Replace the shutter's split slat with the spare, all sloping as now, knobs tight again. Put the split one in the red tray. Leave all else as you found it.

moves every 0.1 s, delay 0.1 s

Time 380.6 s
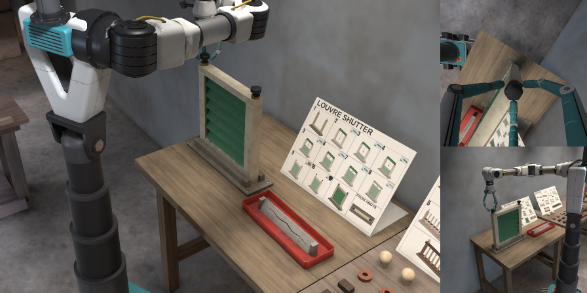C535 R489710694499600500575501566041t500473699i523514699m477514699e519644607

R498499499500427500500
R498499499500427500500
R498499500500427500500
R498499500500427501500
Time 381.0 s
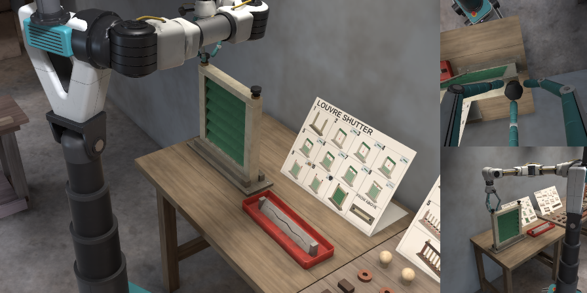C535 R489710694499600499502501600043t500472700i524514699m476514699e519644607

R498499500500427500500
R498499499500427500500
R498499499500427500500
R498498499500426500500
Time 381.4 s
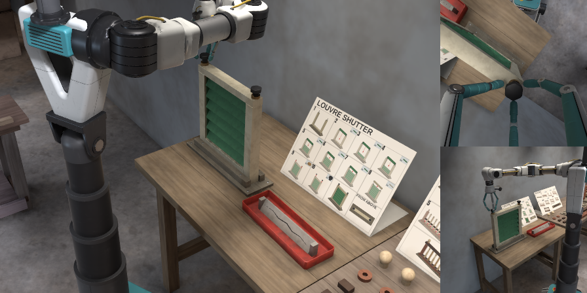C535 R489710694500600499427500569043t500472700i524514699m476514699e519644607

R498498499500427500500
R498499500500427500500
R498499500500427500500
R498499500500427501500
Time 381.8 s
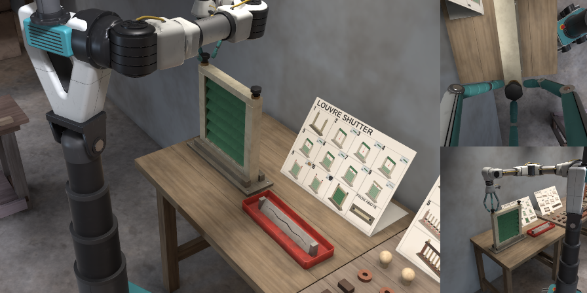C535 R489710694500600499400500492043t500472700i524514699m476514699e519643608

R499499499500427501500
R499499499500427501500
R499499499501427500500
R498499499501427500500t500503500i498499500m502499500
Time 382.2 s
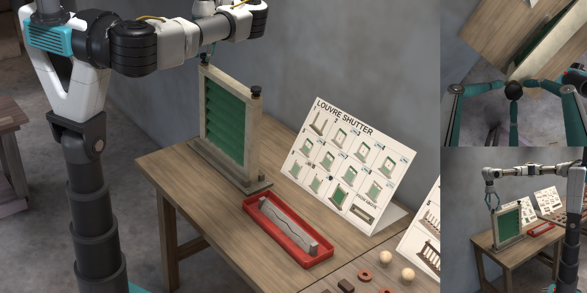C535 R489710694500600499439499421043t500472700i524514699m476514699e519643607

R498499499501427500500t500505500i496498500m504498500
R498499499500430500500t500505500i496498500
R499499500500450500500t500505500i496498500m504498500
R499499500500472500500t500504500i496497500m503498500
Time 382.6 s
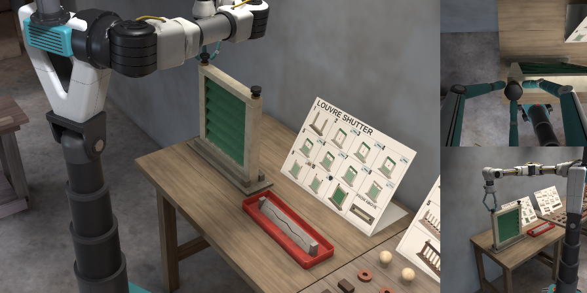C535 R489710694501600500517500401035t500476700i521512699m479512699e519643607

Rt500502500i499499500m501499500
Rt500506498i493496498m508495498
Rt500511496i487492495m515492495
Rt500514495i484490494m518491494
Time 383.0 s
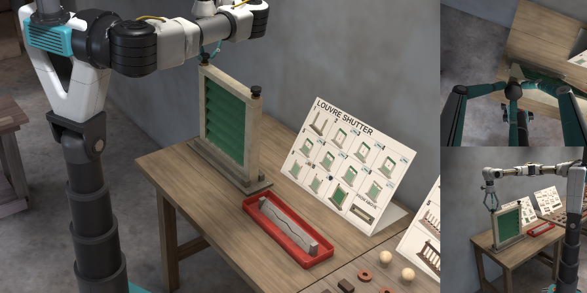C535 R489710694500600500540500408031t500478700i519511699m480511699e519643607

R498498499
Ri484490494m518491494
Rt500513496
hold
hold
R498497498
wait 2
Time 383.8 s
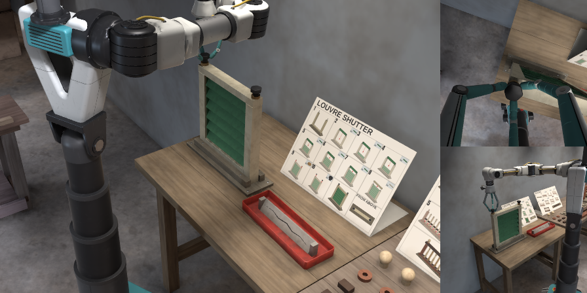C535 R489711694500600500540500408029t500480699i518510699m481511699e519643607

R498497498500523500500t500516495i480489492m521489492
R498497498500546500500t500518494i478488491m523488491
R498497498500564500500
R498497498500571499500i476489491m521487491e498503502
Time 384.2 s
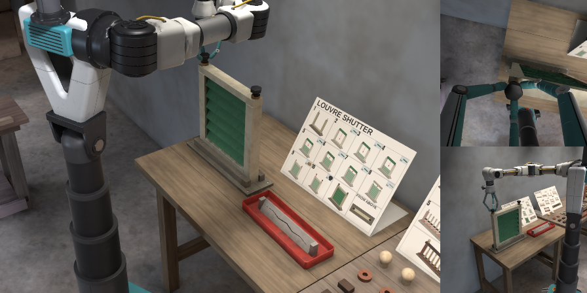C535 R489711694500600500521500402028t500480699i519509699m483511699e520644607

R498497498500573499500
R498497499500574499500
R498497499500574499500
R498497499499574500500e497503502
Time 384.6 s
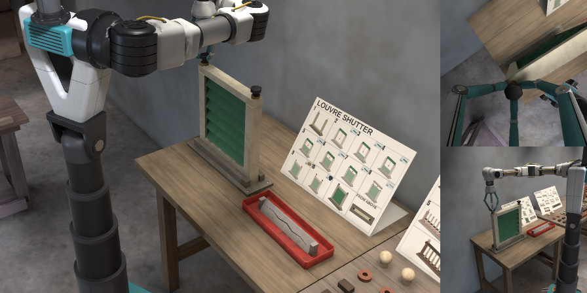C535 R489711694501600500444500417028t500480699i518509699m483511699e519645607

R498497499499574500500i476490491m521486491
R498497499500573499500
R498497498500573499500
R498497499500573499500
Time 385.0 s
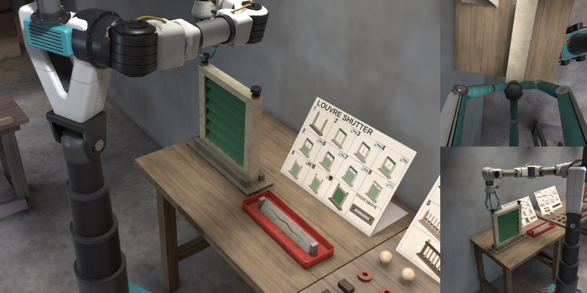C535 R489711694500600499401500487028t500480699i518510699m482511699e519647607

R498497499500573500500e498505502
R498497499499573500500
R498497499499574499500
R498497499499574499500
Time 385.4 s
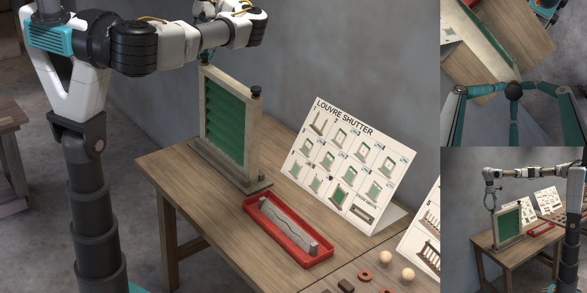C535 R489711693499600499423500564028t500480699i518510699m482511699e518649607

R498497499500573499500e499506499
R498497499500573499500
R498497499500573499500
R498497499500574499500
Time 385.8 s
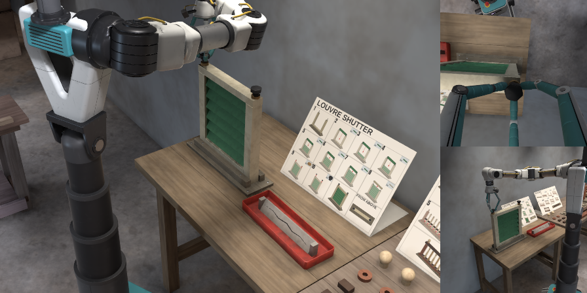C535 R488711693499600499496501600028t500480699i518510699m482511699e518651607

R498497499500574499500m522485491e498507500
R499497498500573500500
R499497499500573500500e501498500
R499497498500573500500e502496500
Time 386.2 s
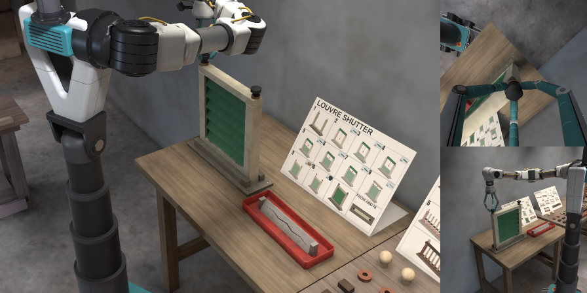C535 R488711694499600500571501570028t500480699i518510699m482511699e517654607

R498497498500573499500
R498497498500573499500e499502501
R498497498500573500500
R498497498500570500500t500513496i482492493m517489493
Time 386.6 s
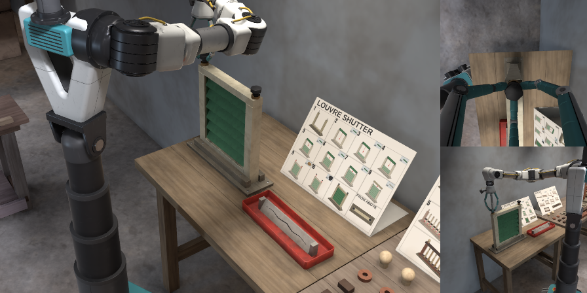C535 R488711694500600500600500495028t500480699i518510699m482511699e517654607

R498497498500551500500t500504499i494497498m506496498
R498498498499524500500t500499500i500501500m499500500
R498498498500488500500t500499500i500501500m498500500
R498498499500458500500t500499500i501502500m498501500e502492500
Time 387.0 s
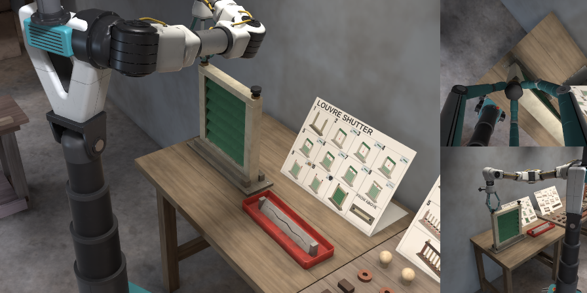C535 R488711694500600501578501438030t500479699i520510699m482512699e516657607

R498499499500438500500t500499500m498501500
R499499499500430500500t500496500i504502500m496502500
R499499499500428500500t500495500i504502500m496502500
R499499500500427501500e503488500
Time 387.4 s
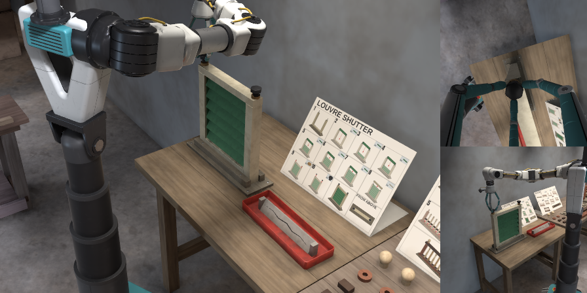C535 R488710693499600500599501489036t500476699i522513699m479513699e517654607

R498499500500427501500
R498499500500427501500m499500500
R499498500500427500500
R499499499500427500500
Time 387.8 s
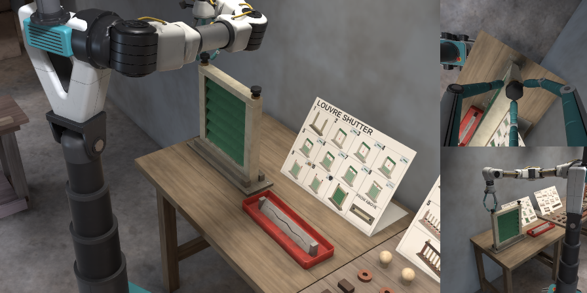C535 R488710693499600500575501566043t500472699i525514699m476514699e518651607

R498499500500427501500e501491500
R498499500500427501500
R498499500500427501500
R498499499500427500500
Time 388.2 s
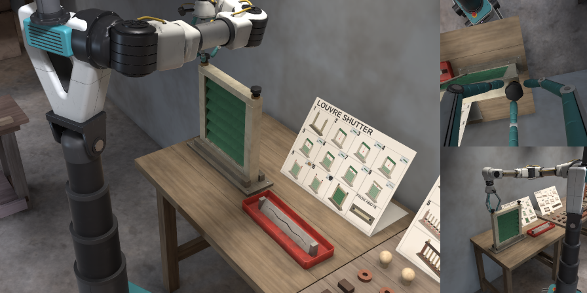C535 R488710693499600499502501600044t500472699i525514699m476514699e518648607

R498499500501427500500
R498498500501426500500
R499498500500427501500e501492500
R499498499500427500500
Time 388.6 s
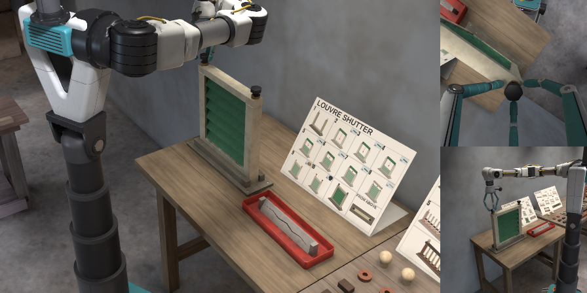C535 R488711693500600499427500569044t500472699i525514699m476514699e518647607

R499499499500427500500
R498500499500427500500
R498499499500427501500
R498498500500427501500e501495499
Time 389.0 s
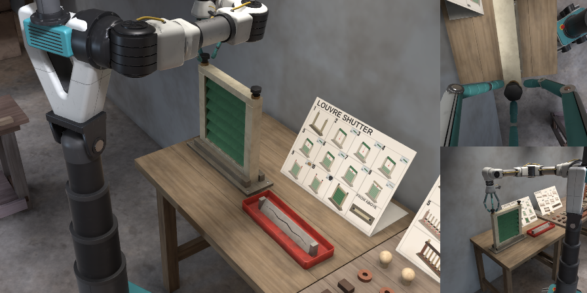C535 R489711693500600499400500492044t500472699i525514699m476514699e519645607

R498498500500427500500
R498498500501427500500
R498499499501426500500
R499499499500427501500t500502500i498499500m502499500e502496498
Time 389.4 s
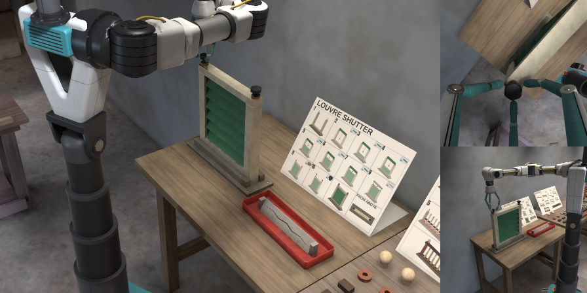C535 R488710693501600499438500421044t500472699i525514699m476514699e519643607

R499499499500427500500t500504500i496498500m503498500
R498499499500431500500m503498500
R498499499500450500500t500504500i496498500m503498500
R498499499500472500500t500504500i496497500m503498500
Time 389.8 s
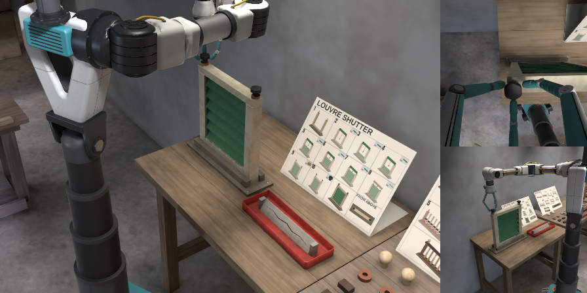C535 R488710693501600500516500401037t500475699i522513699m478512699e519642607

Rt500504500i496497500m503498500
Rt500501500i499499500m501500500
Rt500507498i492495497m507496498
Rt500513496i484490494m515491495
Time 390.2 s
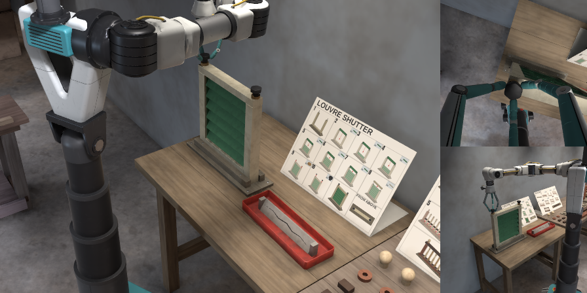C535 R488710693501600500540500408032t500477700i519511700m481511699e520642607

R498499499500512500500t500518494i478487491m520488492
R498499499500534500500e500500500
R498499499500555500500t500512496i484491494m513492495
R499498499500567500500
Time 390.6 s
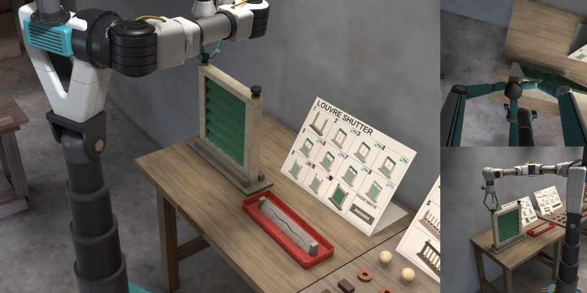C535 R488711693500600500528500404028t500479699i518510699m483510698e520642607

R499498499500572499500
R499498500500573499500e498502502
R499498499500573499500
R499498499500573499500
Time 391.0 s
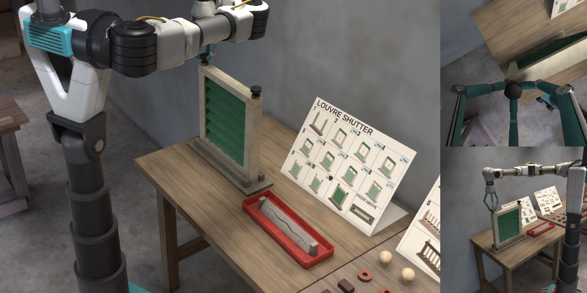C535 R488711693500600500452500412029t500478699i518510699m483510698e519644607

R499498499500573500500
R499498499499574500500t500514496i483490494m516490494e498504501
R499498499499574499500t500516495i481488493m519488493
R498498499499573499500t500518494i479486491m522487491
